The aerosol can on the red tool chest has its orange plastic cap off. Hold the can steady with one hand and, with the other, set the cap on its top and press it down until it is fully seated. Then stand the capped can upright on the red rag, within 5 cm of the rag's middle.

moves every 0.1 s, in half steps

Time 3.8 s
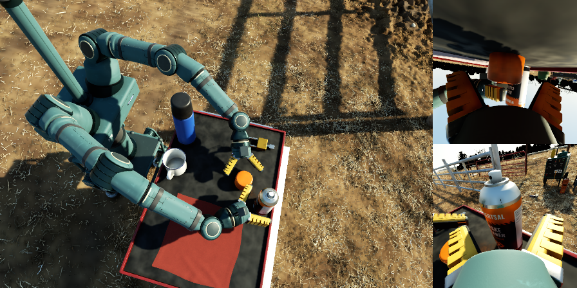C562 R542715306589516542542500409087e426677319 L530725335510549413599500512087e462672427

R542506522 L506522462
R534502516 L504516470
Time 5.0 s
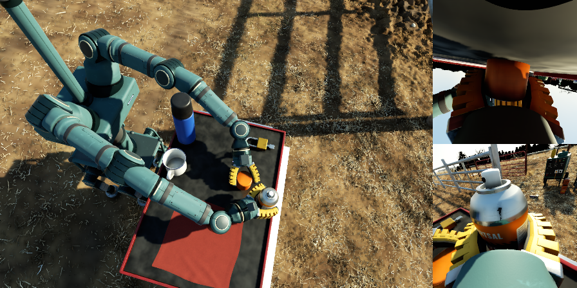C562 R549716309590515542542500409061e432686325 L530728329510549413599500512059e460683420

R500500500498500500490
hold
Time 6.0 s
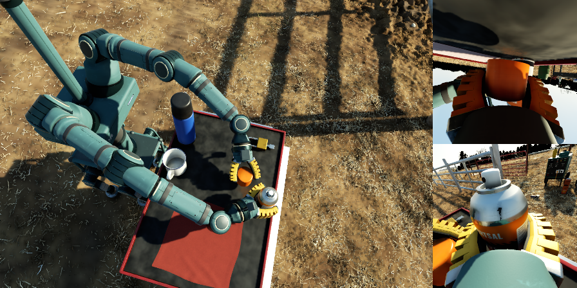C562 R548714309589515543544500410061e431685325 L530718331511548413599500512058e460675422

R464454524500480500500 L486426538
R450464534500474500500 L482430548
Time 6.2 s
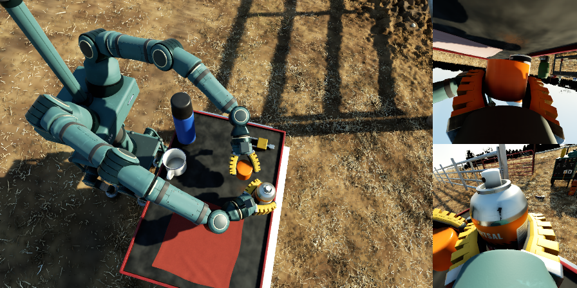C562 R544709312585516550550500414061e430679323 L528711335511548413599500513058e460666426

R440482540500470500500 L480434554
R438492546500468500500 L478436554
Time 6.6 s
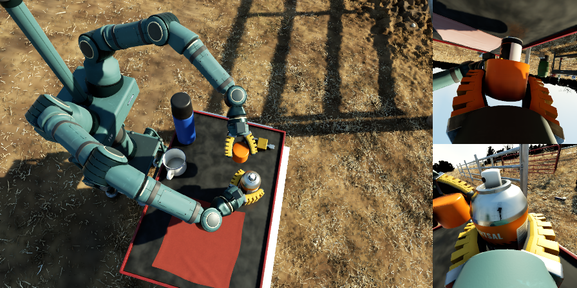C562 R532708322573515567568500426061e424669320 L524698346511548413599500513056e457648438

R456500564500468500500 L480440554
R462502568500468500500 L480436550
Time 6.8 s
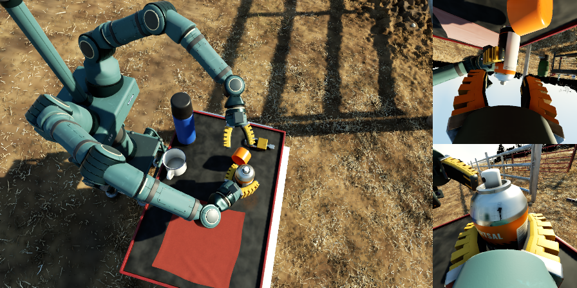C562 R527708329565515575575500434061e424666320 L522691352511548413599500512055e455642444

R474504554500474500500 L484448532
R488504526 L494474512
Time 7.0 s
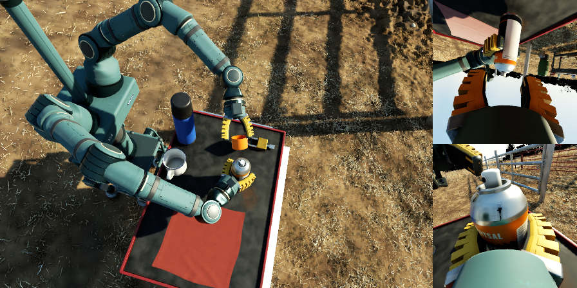C562 R525708334559515580580500441061e424665320 L520686355511548413599500512056e453637447

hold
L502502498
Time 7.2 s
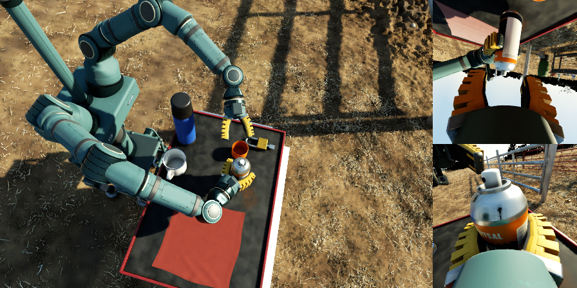C562 R525709334558515580581500441061e424666321 L521686354510549413599500512056e452637447

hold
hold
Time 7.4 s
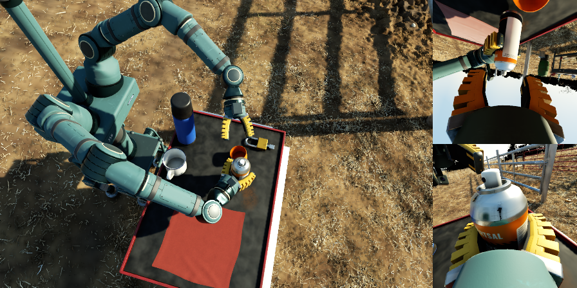C562 R525708334558515580581500441061e424666321 L521686355511548413599500512056e453637447

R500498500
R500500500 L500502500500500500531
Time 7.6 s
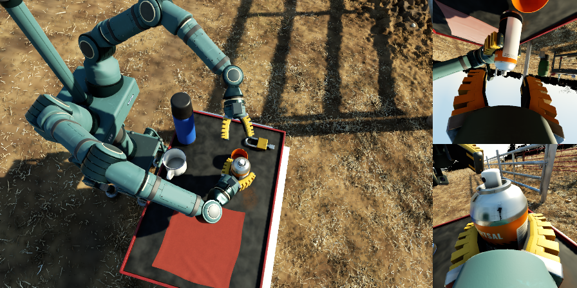C562 R525709334558515580581500441061e424666321 L521686355511548413599500512056e453637447

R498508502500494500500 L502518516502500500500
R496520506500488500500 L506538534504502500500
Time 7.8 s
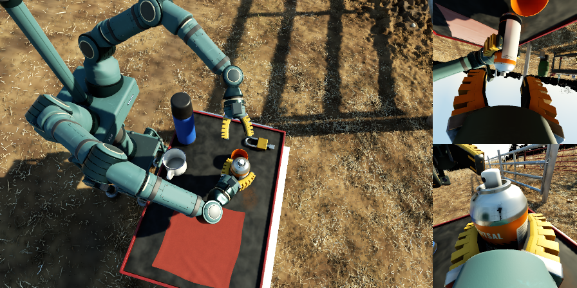C562 R525709334556515581582500443061e425666321 L521688357510549414599500512056e453637448

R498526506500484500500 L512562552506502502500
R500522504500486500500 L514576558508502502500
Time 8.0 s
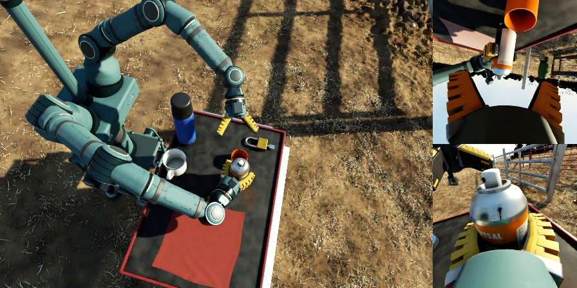C562 R525712335551515584585500448061e427671321 L522695362509551415599501511086e454638450

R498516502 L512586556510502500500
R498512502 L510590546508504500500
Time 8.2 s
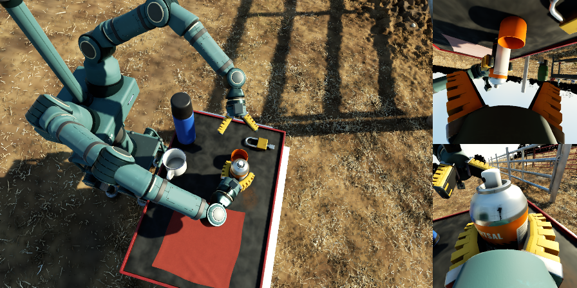C562 R525714335550515585586500450061e428674322 L524704367509554416599500510087e456641453

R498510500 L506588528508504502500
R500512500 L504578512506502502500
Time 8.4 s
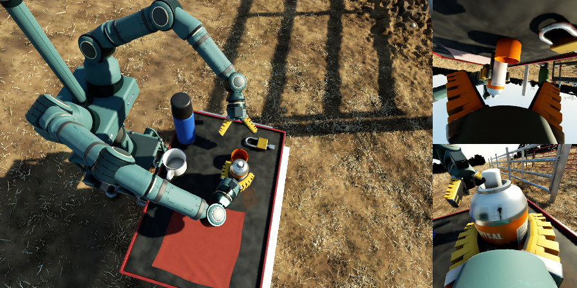C562 R525715335550515585586500450061e428674322 L524713370507556417600501509087e459645453

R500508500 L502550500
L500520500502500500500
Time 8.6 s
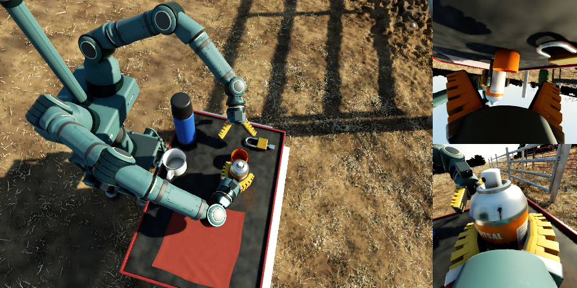C562 R525716335550515585586500450061e428675322 L525717370507557418600501509087e461648453

L500502500
hold
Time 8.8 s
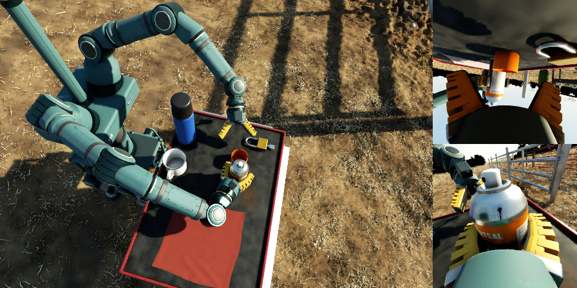C562 R525716335550515585586500450061e428675322 L525718370507557418600501509087e461648453

hold
hold
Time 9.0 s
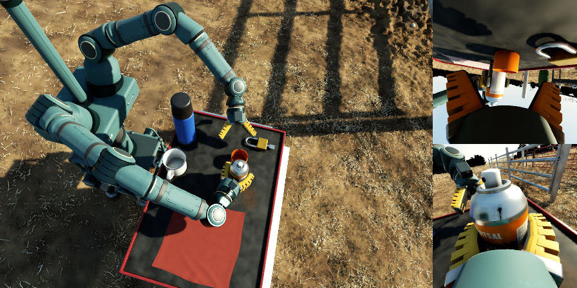C562 R525716335550515585586500450061e428675322 L525718370507557418600501509087e461648453

L504508482500504500500
L510518462500510500500
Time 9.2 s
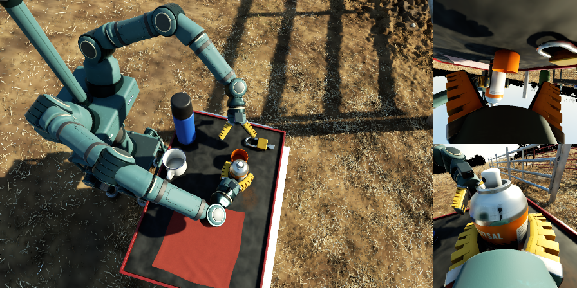C562 R524716335550515585586500449061e428675322 L525719368505557418600501507087e461649452

L512528444500514500500
L512532442500514500500
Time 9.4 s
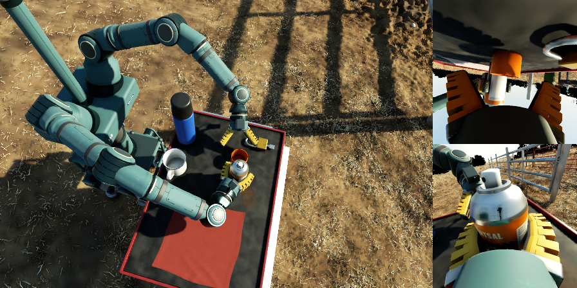C562 R525716335550515585586500450061e428675322 L526722362501557418600501502087e463655446

L506530448500510500500
L504528458
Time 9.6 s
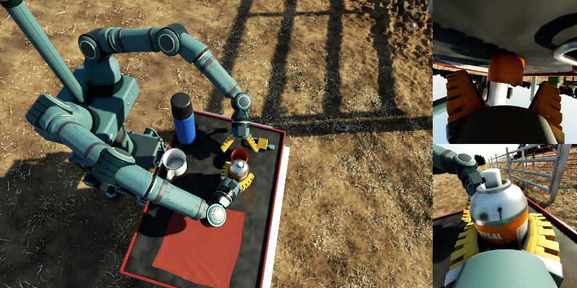C562 R525716335550515585586500450061e428675322 L527725357498557418600501498087e464661441

L502522468
L500518476500500498500
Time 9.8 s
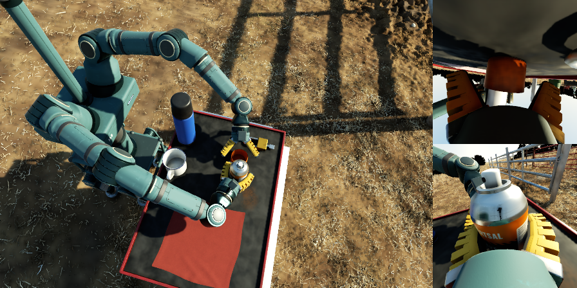C562 R525716335550515585586500450061e428675322 L527727354498557418600501498087e464665438

L500510486
hold
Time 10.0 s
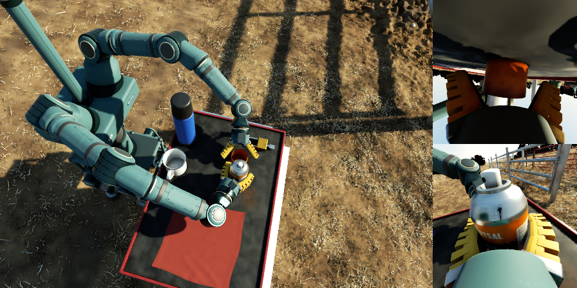C562 R525716335550515585586500450061e428675322 L527728352499557418600500498087e464666437

L500500500
L500500500500500500469
hold
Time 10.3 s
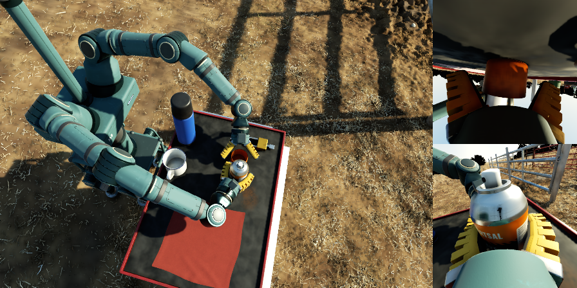C562 R525716335550515585586500450061e428675322 L527728352499557418600500498087e464666437

hold
hold
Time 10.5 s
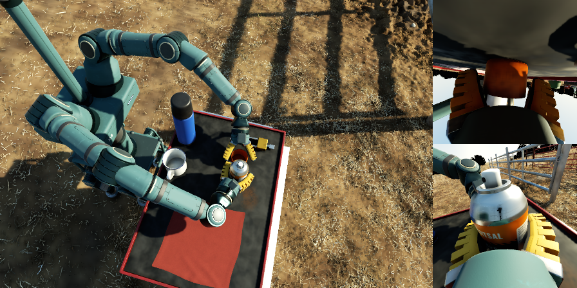C562 R525716335550515585586500450061e428675322 L527728352499557418600500498064e464666437

hold
hold
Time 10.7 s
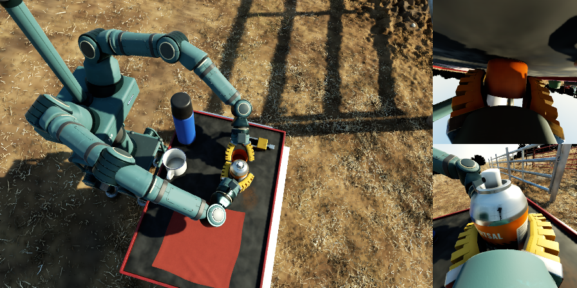C562 R525716335550515585586500450061e428675322 L527728352499557418600500498059e464666437

hold
hold
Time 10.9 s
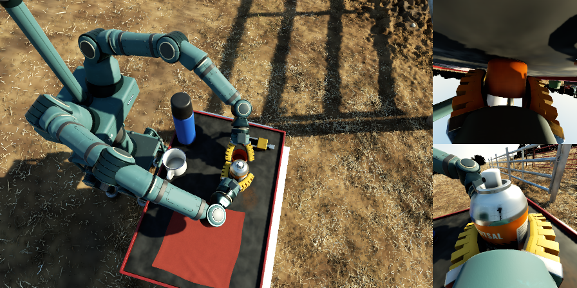C562 R525716335550515585586500450061e428675322 L527728352499557418600500498059e464666437

L500486512500504496500
L500470526502508488490
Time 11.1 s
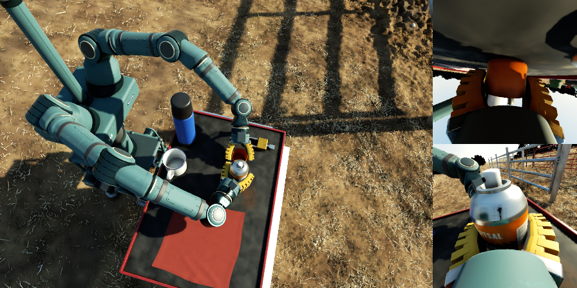C562 R525716335550515585586500450061e428675322 L527726354498557418600498497058e464665437

L500456538504518472500
L500454540506528458500
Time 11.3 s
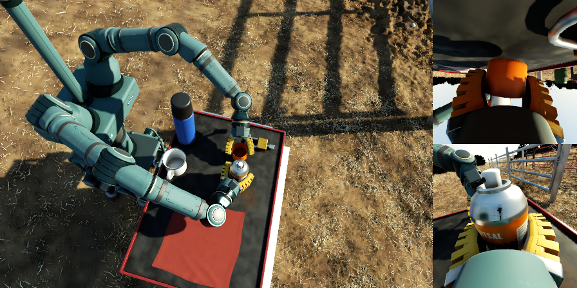C562 R525716335550515585586500450061e428675322 L527721358499559419598486489058e463660440

L500462534508534450500
L498472530510538444500
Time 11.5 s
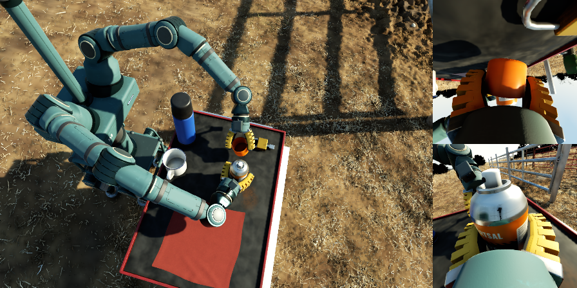C562 R525716335550515585586500450061e428675322 L527718361501561421592469477058e462656444

L496478528510540442500
L494480530510542446504
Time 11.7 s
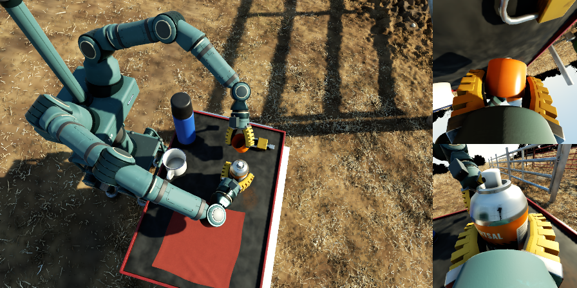C562 R525716335550515585586500450061e428675322 L526715364502563423579452463057e462653446

L492484534510542446500
L490488532512542446500
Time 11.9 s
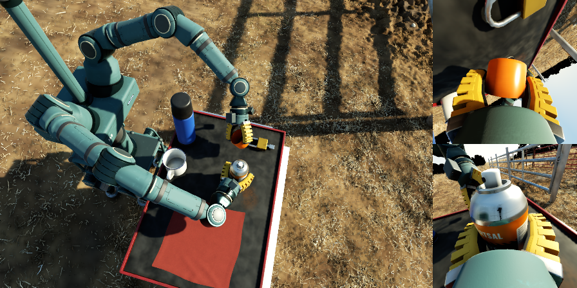C562 R525716335550515585586500450061e428675322 L525714368503565424562439451057e461650450

L490490532512542448500
L488492534512546448500
